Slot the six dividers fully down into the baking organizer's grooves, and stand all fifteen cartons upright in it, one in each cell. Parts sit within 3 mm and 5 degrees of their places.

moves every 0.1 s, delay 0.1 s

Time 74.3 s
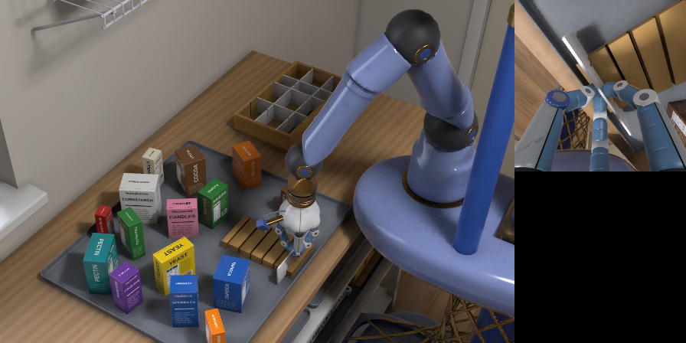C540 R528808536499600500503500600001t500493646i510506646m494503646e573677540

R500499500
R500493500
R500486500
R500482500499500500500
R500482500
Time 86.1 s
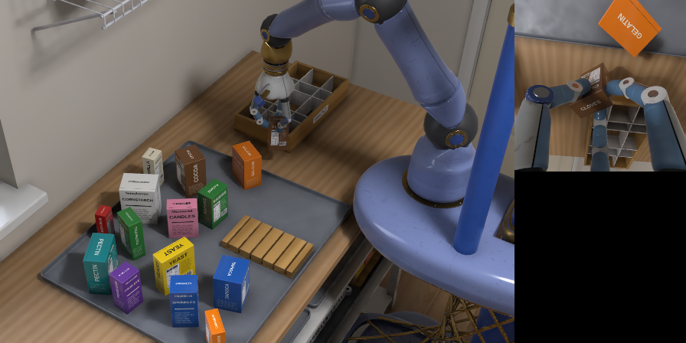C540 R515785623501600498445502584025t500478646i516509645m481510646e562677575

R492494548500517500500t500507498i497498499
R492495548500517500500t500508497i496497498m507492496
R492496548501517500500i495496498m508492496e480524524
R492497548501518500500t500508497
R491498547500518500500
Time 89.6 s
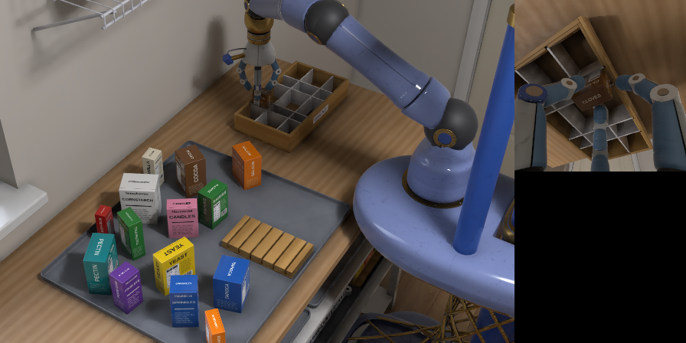C540 R507796673501600498505502600044t500470646i526515647m474515647e543707606

R501488466500498500500
R500493453500497500500
R500497446500497500500
R501498444500497499500
R501499444499497499500
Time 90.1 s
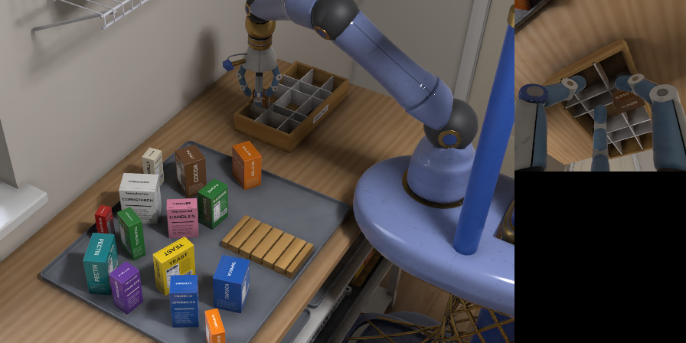C540 R507790656500600498501502600042t500471646i525515647m475515647e545694590

R501500444499497500500
R501500445500497500500
R501499445500496499500e513486467
R500499445499496499500e514489469
R500500445499497500500e516489472
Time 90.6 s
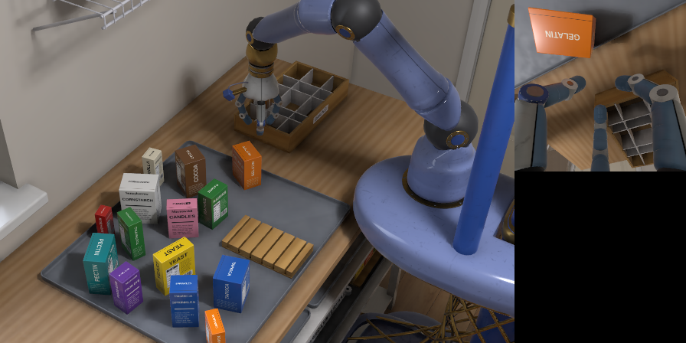C540 R507790623500600499494501600042t500471646i525515647m475515647e553683570

R501500445499497500500
R501500445499497499500
R501500445500497499500
R500500445500497500500
R501499444499497500500
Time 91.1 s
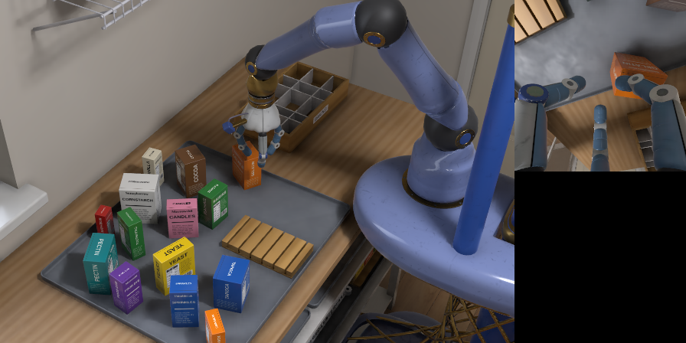C540 R507790592500600500488500599042t500471646i525515647m475515647e562678556

R501499445499497500500
R500499445499497500500
R501500445500497500500e512501478
R501500445500496500500e511503477
R500499445499496500500
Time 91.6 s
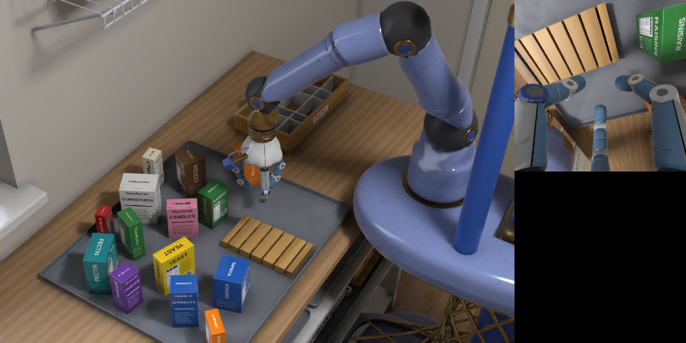C540 R508789565500600500483500599042t500471646i525515647m475515647e570676545

R500499446499497500500
R501500446500497500500
R500500445500497500500
R500500445499497500500
R500501448499497500500
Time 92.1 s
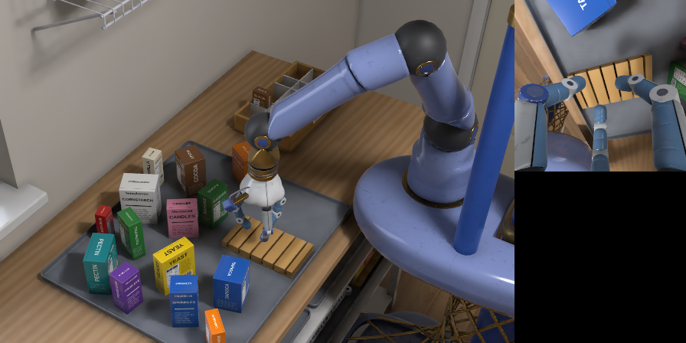C540 R508789531500600500476500597042t500471646i525515647m475515647e575679533

R501502453500497500500
R501503465500497501500e503510483
R500504477
R500502489
R500501497499500500500
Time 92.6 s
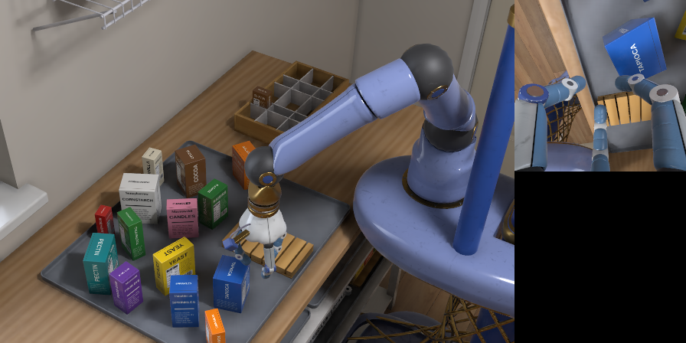C540 R508791509499600501472499596042t500471646i525515647m475515647e577685524

hold
hold
hold
B500504500
B500512500
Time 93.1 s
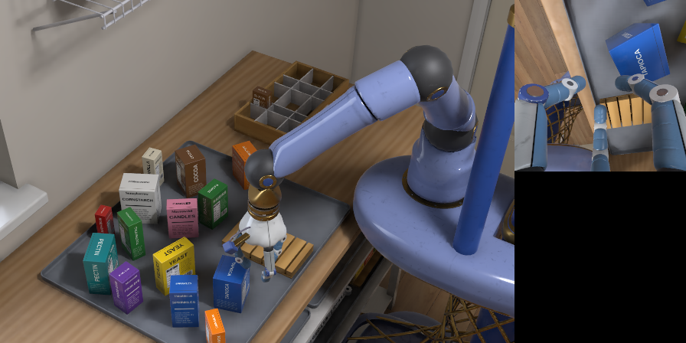C540 R508791508499600500472500596042t500471646i525515647m475515647e577685523

R499500499 B500520500
B500527500
B500532500
B500537500
B500540500
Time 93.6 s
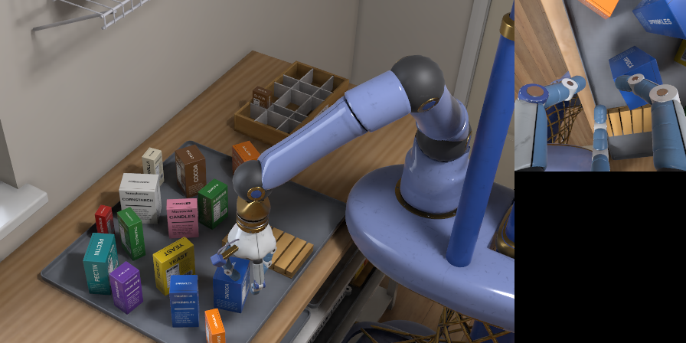C540 R502791498499600500472500596042t500471646i525515647m475515647e570685513

B500540500
B501538500
B501535500
B500530500
B500523500
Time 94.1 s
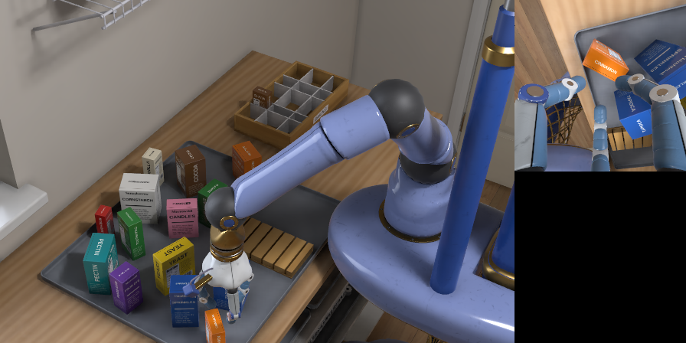C540 R491791480499600500472500596042t500471646i525515647m475515647e559685496

B500516500
hold
hold
hold
hold
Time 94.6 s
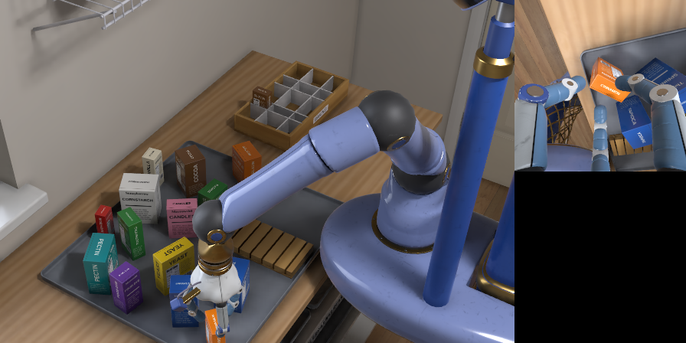C540 R487791474499600500472500596042t500471646i525515647m475515647e555685490

hold
hold
R500506500
R500513500
R500517500501500500500
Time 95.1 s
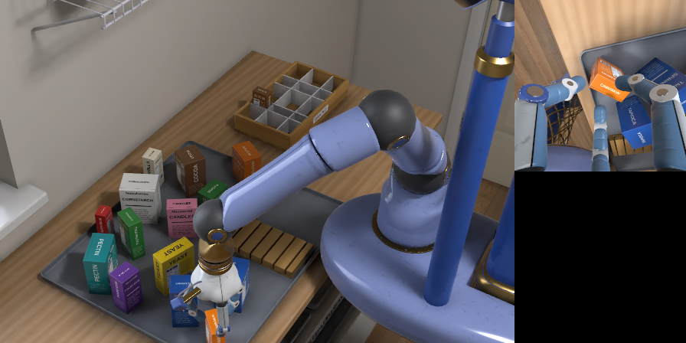C540 R487792474499600500472500596042t500471646i525515647m475515647e555685489

R500517500t500502500i498498500m502498500
R500515500t500508500i493496500m507496500
R500512500t500511500i490494500m510494500
R500507501t500501500i498499499m502499499
Rt500502498i495497497m506497497
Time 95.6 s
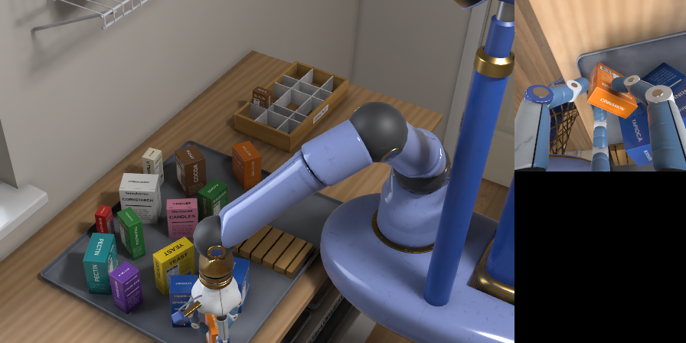C540 R487801474500600501472499596029t500478646i520512647m480511647e552689487

R500500500t500504497i491495495m510495495
Rt500507497i489494495m511494495
Ri490496496
R500498500m510496496
R500492500
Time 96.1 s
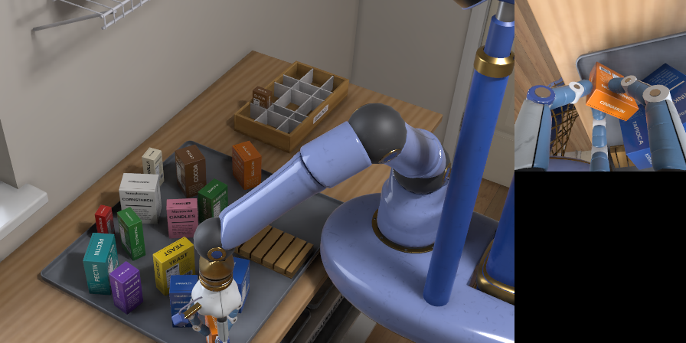C540 R487801474499600501472499596025t500481645i519509645m481509646e552689487

R500486500
R501482501m510497496
R501482500
R500488500
hold
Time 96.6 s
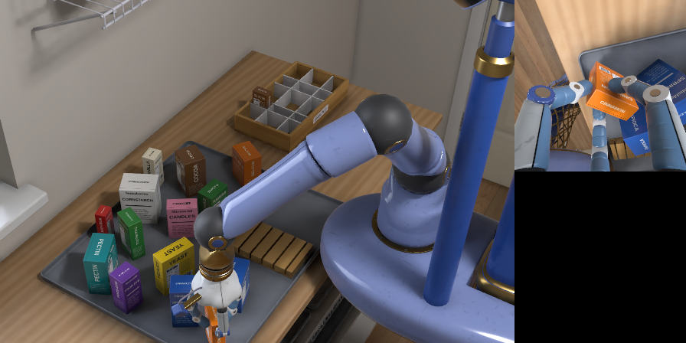C540 R487794474499600500472499596024t500481645i519509645m482509646e554686489

Ri490497496
hold
hold
Rt500504499
hold
R500500499
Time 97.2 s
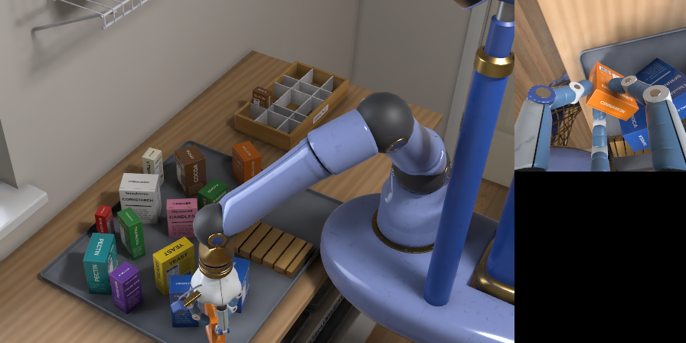C540 R487793474499600501472499596024t500481645i519509645m482509646e555686489

hold
hold
hold
R501489502
R502477504
R504467514500499500500
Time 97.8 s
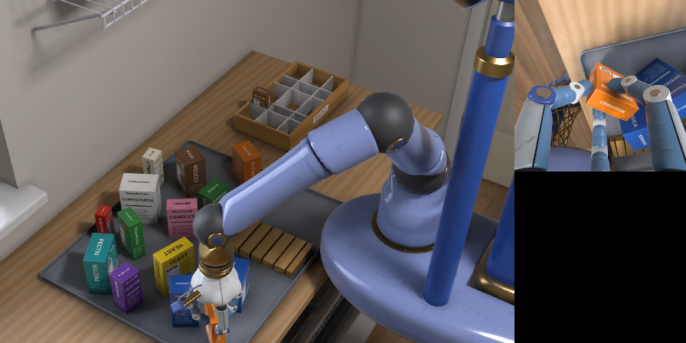C540 R487792474499600501472499596024t500481645i519509645m482509646e555685490

R505463525500497499500
R508469538500496499500m511497496
R510480548500495500500e513480529
R512490553500494500500
R512496554501494499500
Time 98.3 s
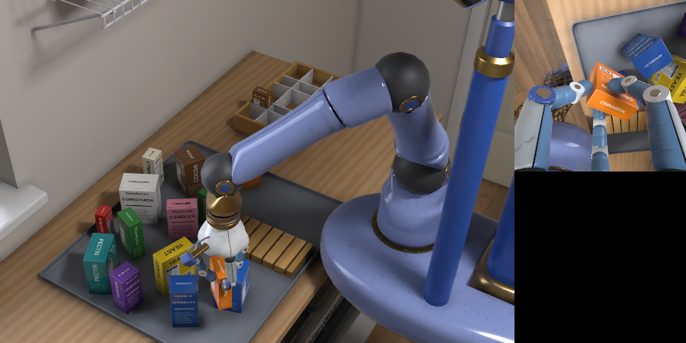C540 R490776487499600500467500595024t500481645i519509645m482509646e562674503

R511498555501494499500i489497496
R512498555501494499500
R512498555501494500500
R512499555501494500500
R511499555501494500500
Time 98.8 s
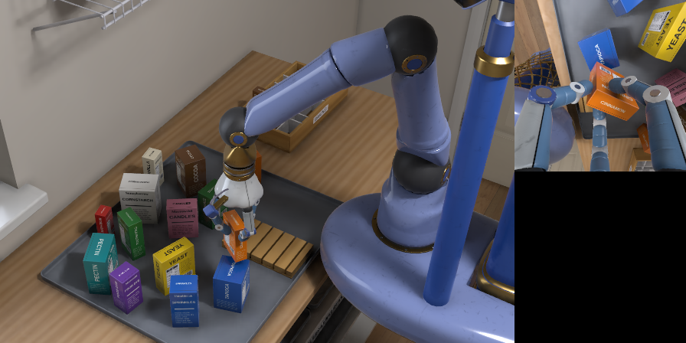C540 R497774520499600500456500590024t500481645i519510646m482510646e567667520

R511498555501494500500
R511498555501494500500
R511498555501494499500
R511498555501494500500
R511498555501494500500i489497496e493501506
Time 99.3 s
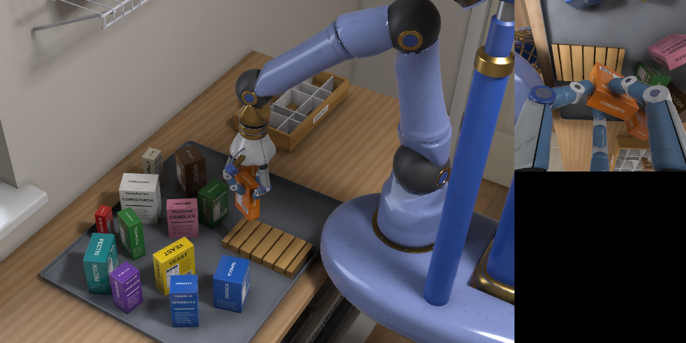C540 R503773550499600500446500584024t500481645i519510646m482510646e569665531

R511498556501494500500e488503503
R510498555501494500500
R511498555501495500500
R511497556502495500500
R510497555502494500500
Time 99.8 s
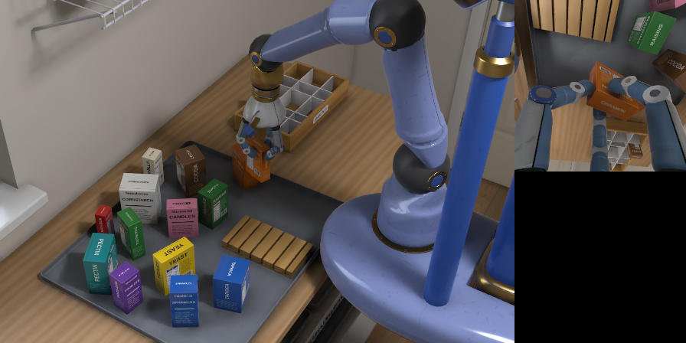C540 R508772577499600499437500578024t500481645i519510646m482510646e563666535

R510498555501494500500m511497495
R511498555501494500500
R511497555501494501500
R511497555502494501500
R511498555502494500500e479516529
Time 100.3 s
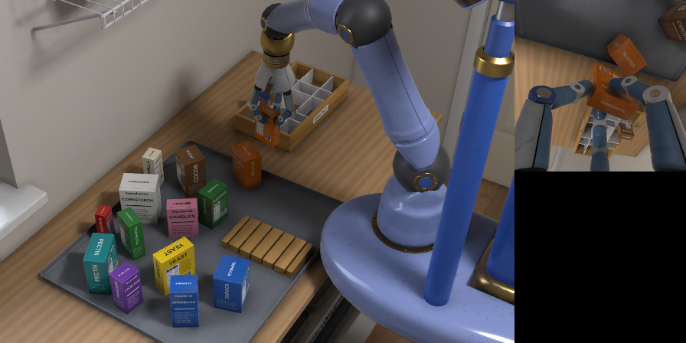C540 R515771607499600499429500570024t500481645i519510646m482510646e550672546

R511498555501494500500e480518532
R510498555501494500500
R511499555502495500500
R511501554502495500500
R510505551501494501500
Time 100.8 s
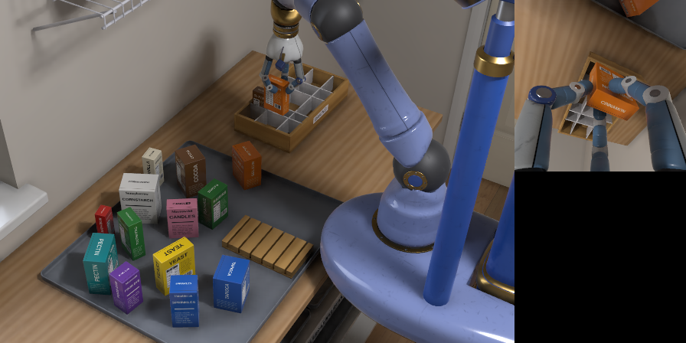C540 R521770641499600499421500561024t500481645i519510646m482510646e541682565

R509509545501495501500
R506512532501497501500
R503513518501498500500
R501508507
hold
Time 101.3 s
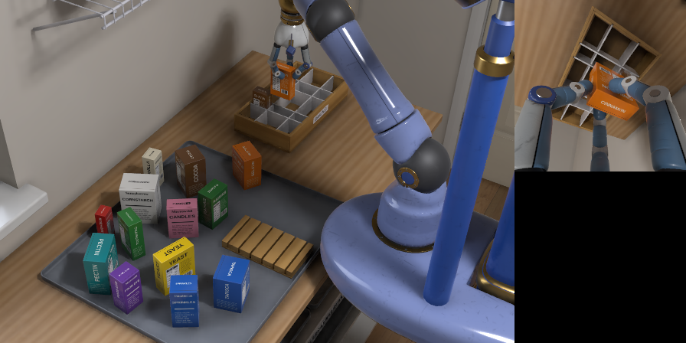C540 R526776661499600499416500555024t500481645i519510646m482510646e541693583

hold
R499499500501500501500
hold
R500500500
hold
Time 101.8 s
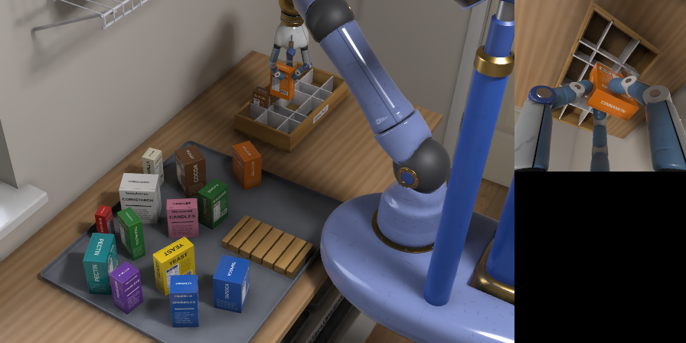C540 R526776662498600500416498555024t500481645i519510646m482510646e541693583

R500505500i488497495
R499511500499499501500
R499520500499499502500e496509505
R500527500m511498495
R500525500
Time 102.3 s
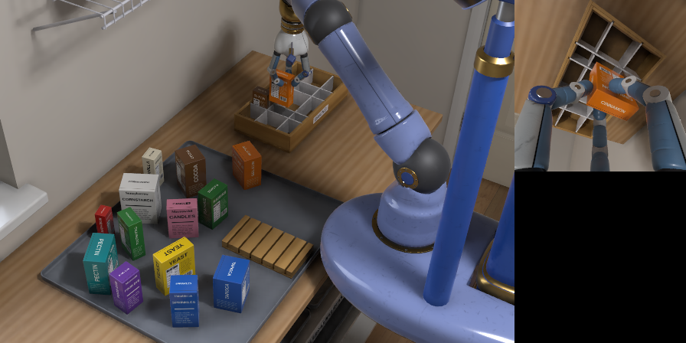C540 R525782662497600499416498554024t500481645i519510646m482510646e540695585

R500520500
R501520500
R500524500t500502499i491498497m509498497
R498526501t500502499i497501499m503500500
R498523501t500501500i500502501m499502501
